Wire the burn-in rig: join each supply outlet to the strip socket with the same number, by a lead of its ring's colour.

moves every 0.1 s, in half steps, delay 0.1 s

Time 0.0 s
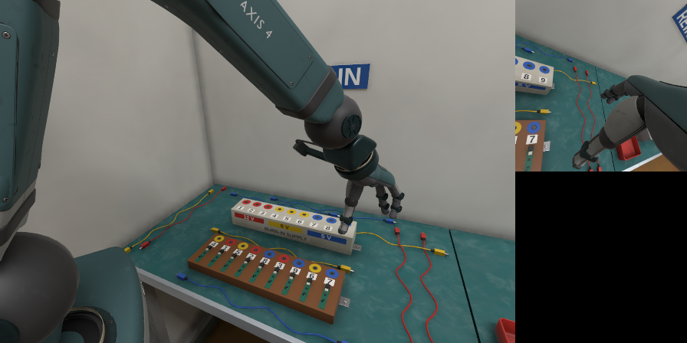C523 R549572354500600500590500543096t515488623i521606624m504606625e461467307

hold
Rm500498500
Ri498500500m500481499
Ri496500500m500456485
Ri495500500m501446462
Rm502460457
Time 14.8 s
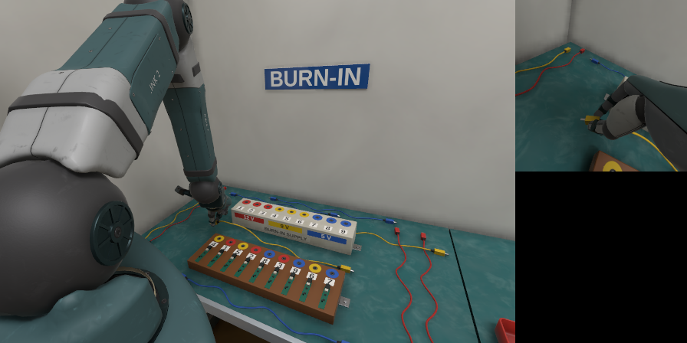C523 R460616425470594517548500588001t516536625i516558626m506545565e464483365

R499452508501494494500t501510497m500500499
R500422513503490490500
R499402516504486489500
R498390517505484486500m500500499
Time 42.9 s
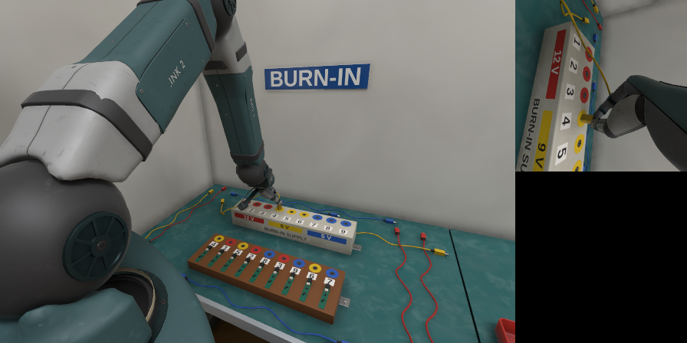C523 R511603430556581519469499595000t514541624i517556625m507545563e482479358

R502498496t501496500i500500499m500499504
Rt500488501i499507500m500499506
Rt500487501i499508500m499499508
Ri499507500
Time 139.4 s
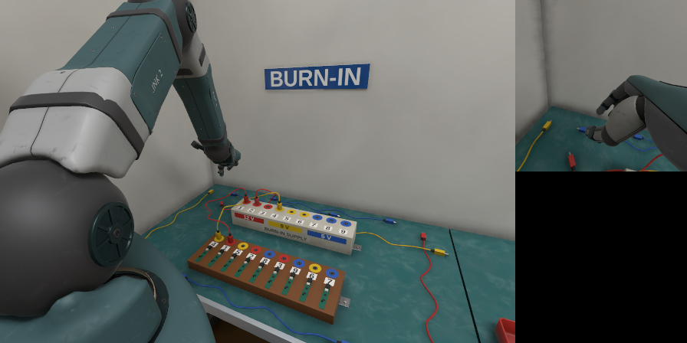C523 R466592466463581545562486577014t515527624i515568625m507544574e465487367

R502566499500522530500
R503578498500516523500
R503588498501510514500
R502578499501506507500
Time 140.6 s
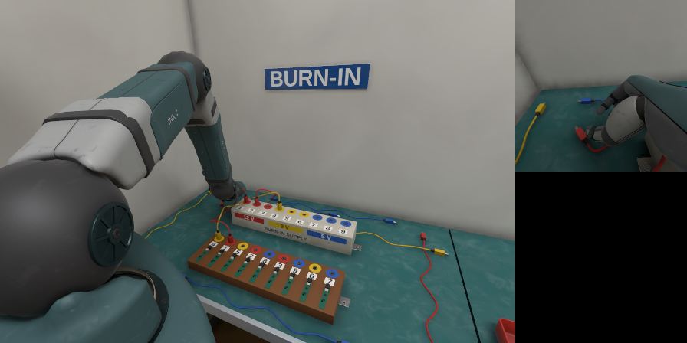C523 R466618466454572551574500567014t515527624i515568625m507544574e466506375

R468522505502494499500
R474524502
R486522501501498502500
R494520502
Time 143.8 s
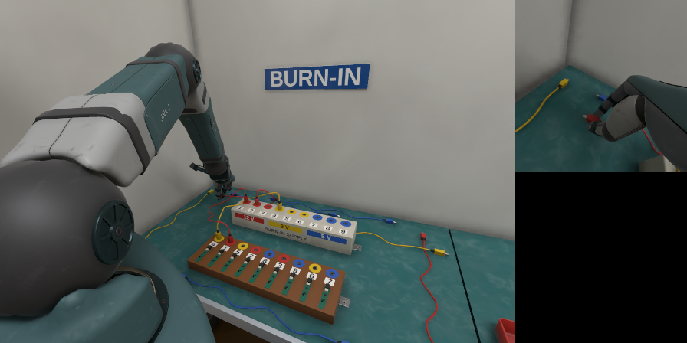C523 R459616468470594516546500589002t515535624i516558626m507544565e462502374

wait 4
R500502500
hold
hold
hold
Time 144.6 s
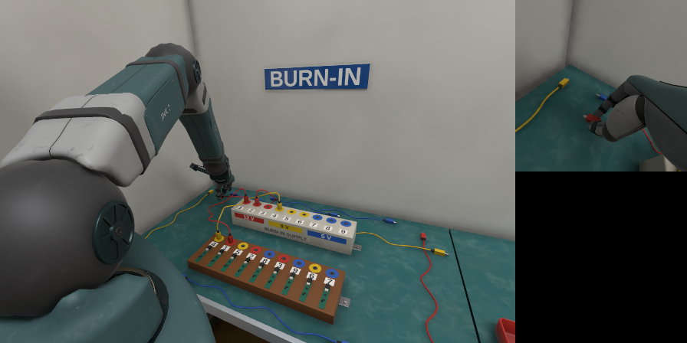C523 R459616468470594516546500589002t515535624i516558626m507544565e462502374

R502494499t503506499m500500501
R502484499e500484500
R500474500e500474500
R500472500e500474500
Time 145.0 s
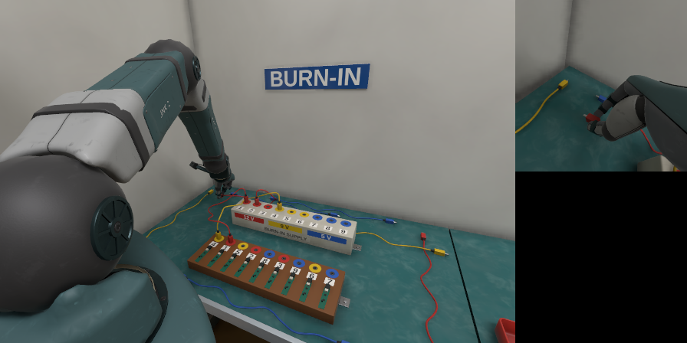C523 R459613468470594516546500589002t517535624i516558626m507544565e462499374

Re500484500
R500496500
hold
hold
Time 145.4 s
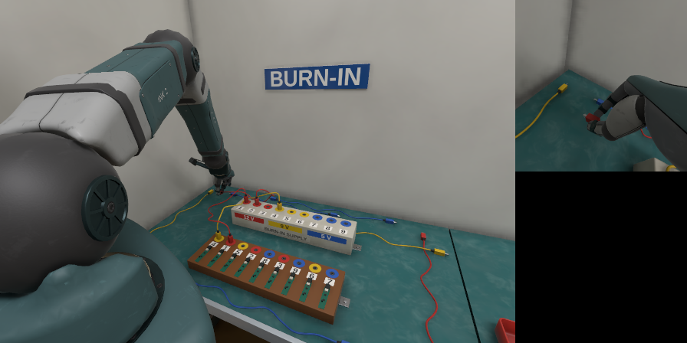C523 R459611468470594516546500589002t517535624i516558626m507544565e462497374

hold
hold
hold
hold
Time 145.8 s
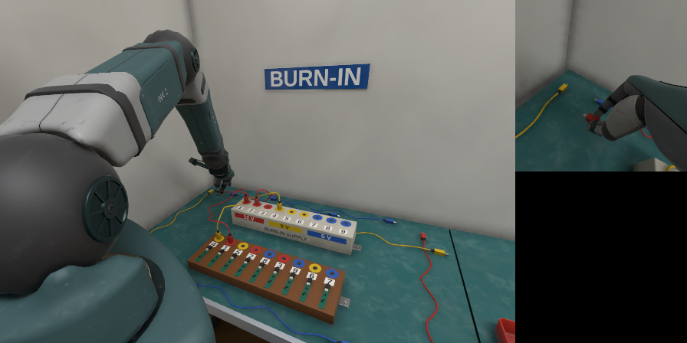C523 R459611468470594516546500589002t517535624i516558626m507544565e462497374

R500480500499494496500t500508498i500493498
R500460500500488490500t501510497i501491497m500500499
R499434498501482484500i501490497m500501498
R499416493501476479500t501510497i502489497
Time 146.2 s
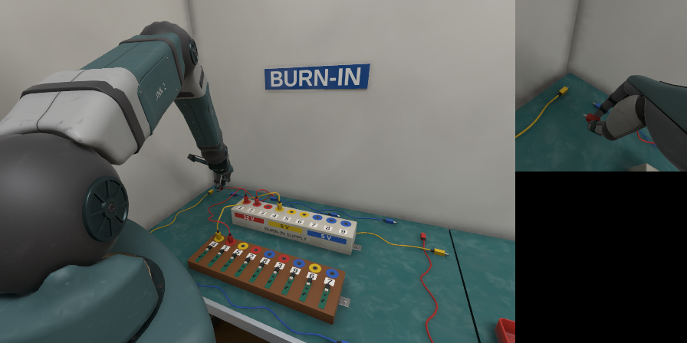C523 R459604468475596514539497592001t517536624i516558626m507545565e462492372

R504404482502472476500t501511496i502488496
R510402470502472473500t501510497i502489497m500500499
R514406459502472473500t501512496i502487495
R516414452500474474500t501514495i502485494
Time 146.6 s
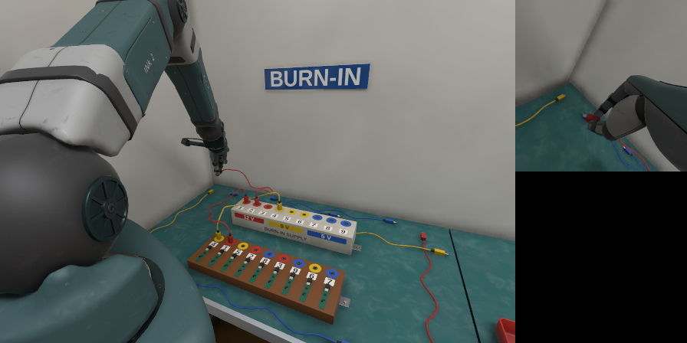C523 R462584462491599512518490598001t516536624i516558626m507545563e462475363

R516432455501480479500t502516494i503483493
R514452459499484483500t502518493i503481493
R513468462499488486500t502520492i504479491
R515474461499488486500t502513496i503485495
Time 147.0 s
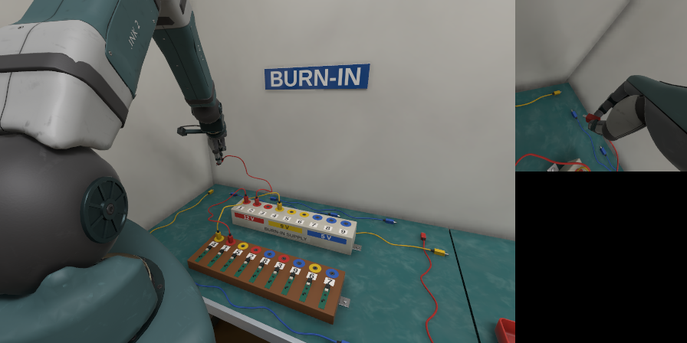C523 R465572453503599512504488599000t516537624i516558626m507545563e462464353

R523476442499486483500t501508498i502489497
R532478420500482477500
R536480406499480473500t501509497i501489496
R540486401500480470500t502512496i502487495
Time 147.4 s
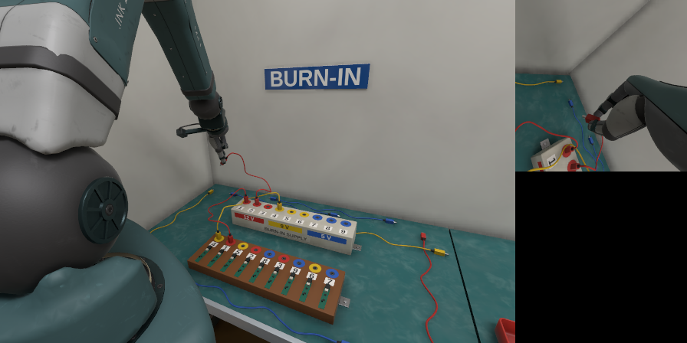C523 R472568438517598514489488599001t516536624i516558626m507545563e463455343

R543492399500480470500t502514495i502485494
R543500396498480468500t502516494i503483494
R542508397497482470500t502518493i503481493
R542514397495482471500t502520492i503479491
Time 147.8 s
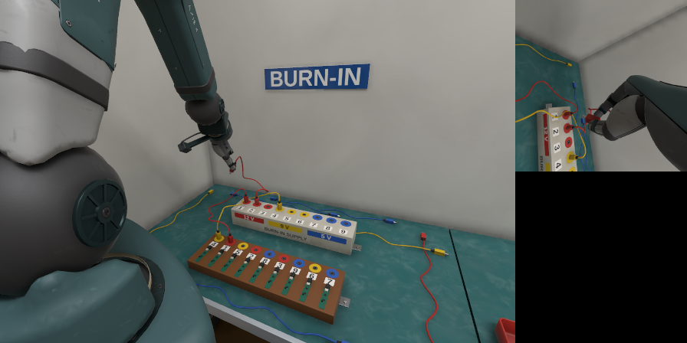C523 R481567416536592518473492596000t516537624i516558626m507545563e465447330

R541518403494484472500t503520492i504478490
R539520409489486473500t503520492
R534526426481486479500
R527538444474484482500
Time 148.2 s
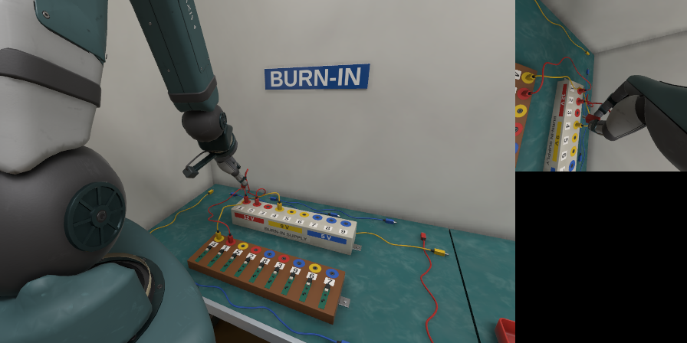C523 R488571397550585516461505592000t516537624i516557626m507545563e466445324

R519558465477480480500
R511578479484476479500t502514495i503484494
R506594488494476479500t501509497i502490497m500500499
R501600494504478479500
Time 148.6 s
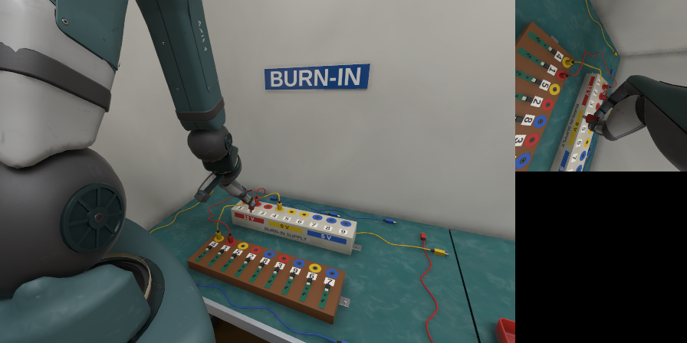C523 R491586392560579516449522583000t516536624i516558626m507545563e470452337

R499596496518486484500i502488496
R498586497526494488500t502512496i502486495
R498570497519500495500t502514495i502483494m500500501
R499552498t502516494i503481493
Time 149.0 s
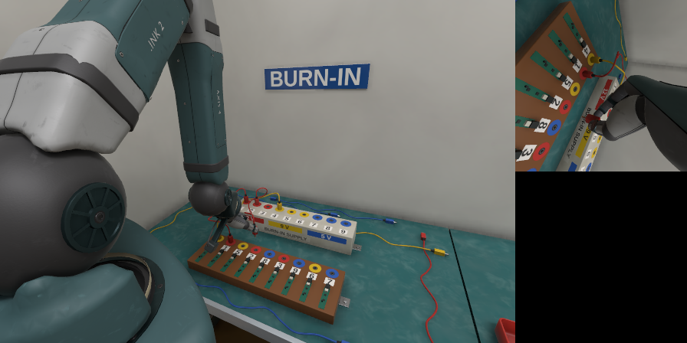C523 R491604392565570529446516582000t516536624i516558626m507545562e476472358

R500528500502500499500t502514495i503484494
R500510500t501509497i501490496
R499502498500500500500i501490496
hold
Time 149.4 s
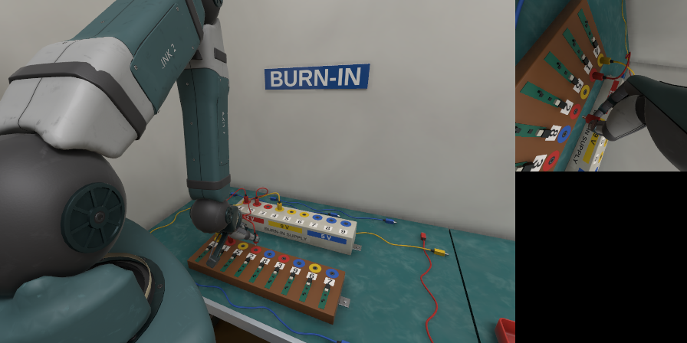C523 R491608392566569530446516583001t516536624i516558626m507545563e477476361

R500500500501500502500
R498506501511504501500
R497514502520506502500
R498520501514504502500
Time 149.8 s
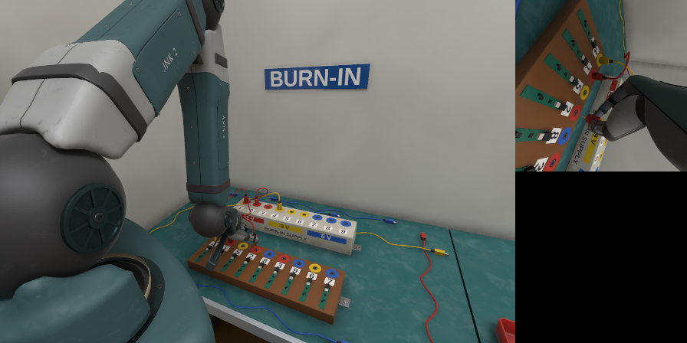C523 R491609392565568533448509585001t516536624i516558626m507545563e477480364

R500520500506502501500
R499516498
R500512500
R500512500
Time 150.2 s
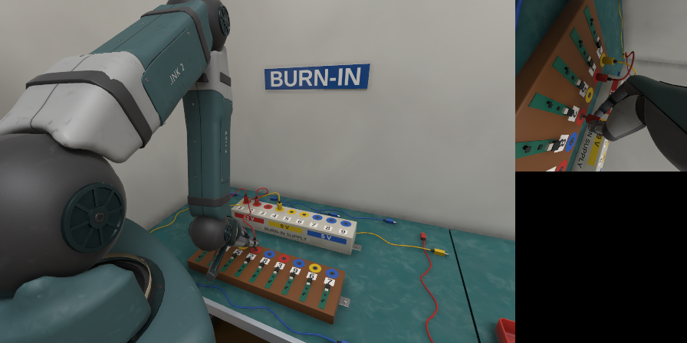C523 R491613392565567534448507585001t516536624i516558626m507545563e478486366

R500510497
Rt502510497i502488496
Rt503512496i502486495
Rt503514495i503484494
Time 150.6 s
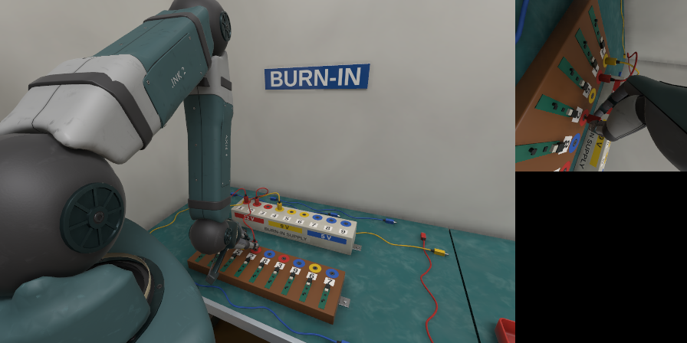C523 R491614392565567535448507585000t515536624i516558626m507545563e478487367

Rt503516494i503482493
Rt504520492i504478491
R502508499t504521492i504477491
R502510499
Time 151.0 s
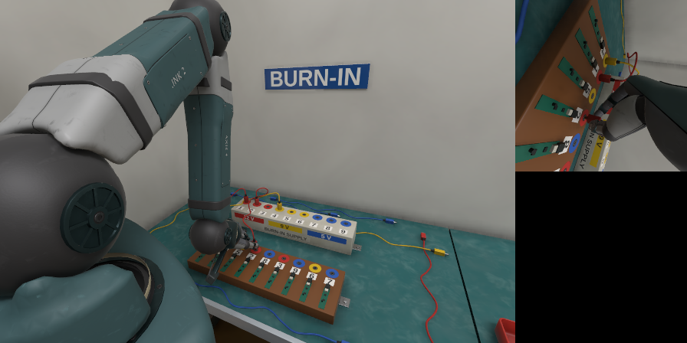C523 R491614392565567535448507585000t515537623i517558626m507545563e478487367

R503510498t504520492i503477490
hold
hold
hold
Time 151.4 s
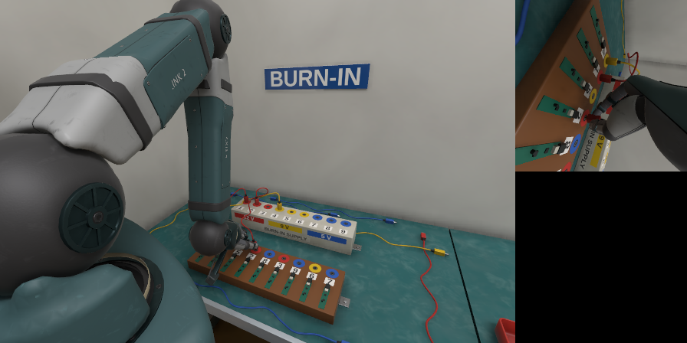C523 R491614392566567535448506585000t515538623i519559626m507545563e478488367

R503504498t504513495i500482493
R503502498t501504499i499495499
Rt500499500i500501500
R503500498t500497500i501503500
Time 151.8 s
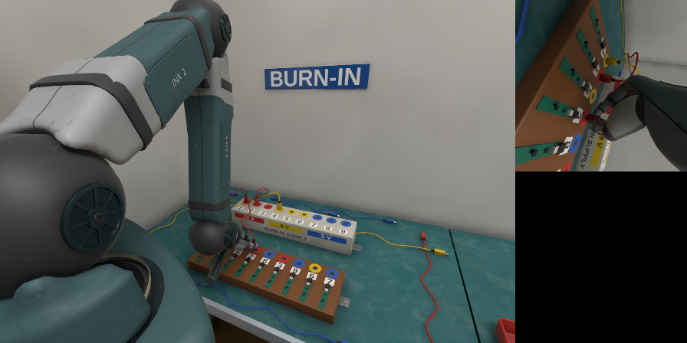C523 R491614392565567535448507585001t515537623i518560627m507545563e478487367

R501494502502502503500t500495500i501504499
R501486504506504505500
R500482503508504504500t500498500i499503500m500499502
R500484503508504504500t500499501i497501500m500499505
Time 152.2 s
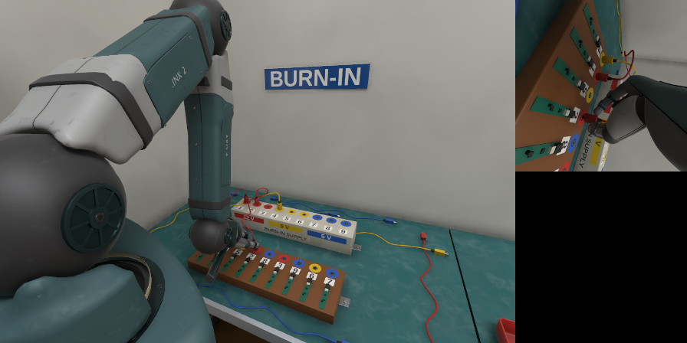C523 R491612392565568535450502587007t515533623i519564626m507545564e478486367

R498490501t500498501m500498507
Ri498499500m499499507
R500500500i499499499m499500506
Rm500500502
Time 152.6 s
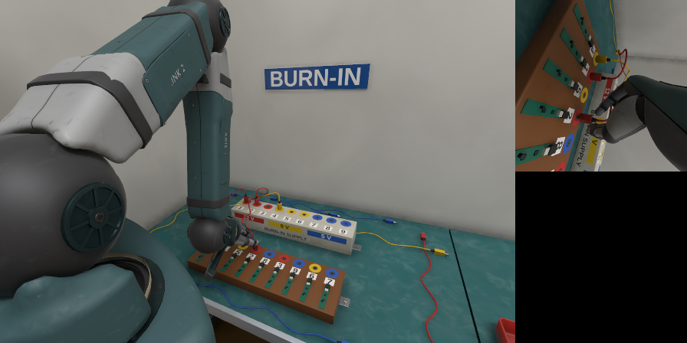C523 R491611393564568536451500587007t515531624i516564626m506543572e478485366

Rm500501502
Ri499500500
R499500498t500505500i499497500
Ri500496500m500500501
R499500498t500505500i500496500
Rt500504500i500496500
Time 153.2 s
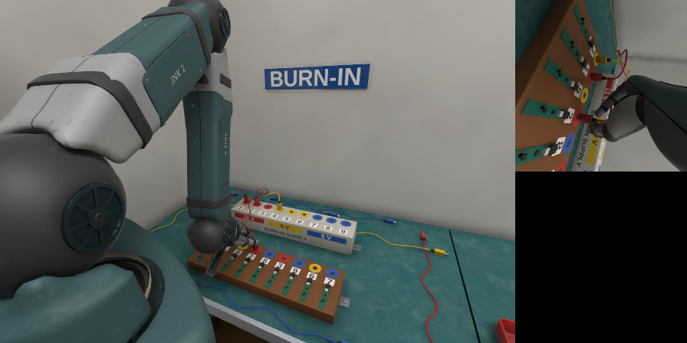C523 R491611392564568536451500587002t515535624i516561625m506544574e478486366

Rt500504500i500496500
Rt500504500i500495500
Rt500501500i500495500
Rt501503499i501497499
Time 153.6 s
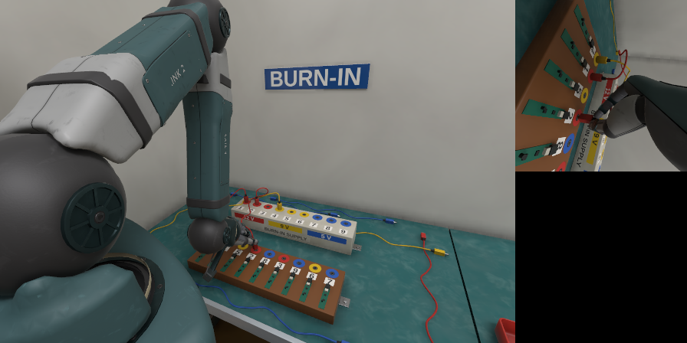C523 R491611392564568536451500587000t515538625i516557626m506544574e478485366

Rt502510496i502491496m500500497
Rt502518493i503484493
Rt502519493i503482493m500500497
Rt501513496i502488496m500500497
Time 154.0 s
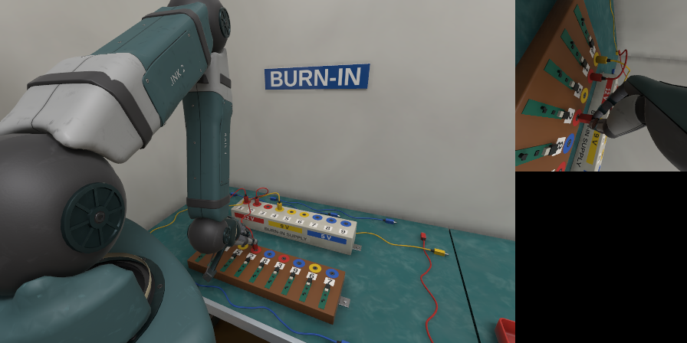C523 R491611392564568536451500587000t515540624i517555625m506544572e478485366

Rt501508498i501492498m500500497
Rm500500497
Rm500500497
Rt501511496i501489496m500500497
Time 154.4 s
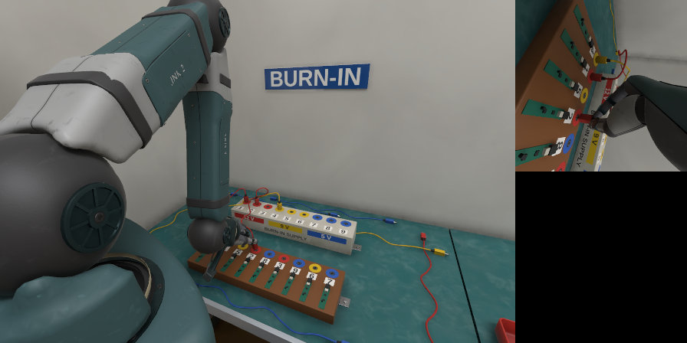C523 R491611392564568536451500587000t515539624i517556626m506544568e478485366

R504502499t502513495i502487495m500500497
R508502501500502500500t502512496i502489496m500500497
R507504499t502510497i502491497m500500497
R504508499t502511496i502489496m500501498
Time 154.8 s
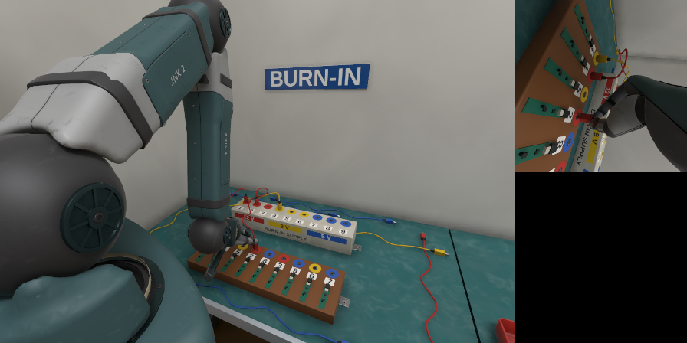C523 R491611392565567536452500587000t515539624i516555626m506544564e479486366

Rt502513495i502487495
Rt502515495i502486494
Rt503516494i503484493
Rt503518494i503482493
